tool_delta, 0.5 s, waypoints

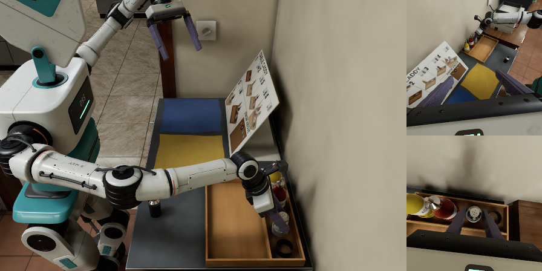R 228 828 643, 50 87 0, 0 0 -100, 47. L -75 498 1097, 38 76 -52, -77 -5 -63, 128. Base. Camera 885, 0 62 79, 100 1 0

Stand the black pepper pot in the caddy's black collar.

R508499426500500499500 L500500500 B500500500
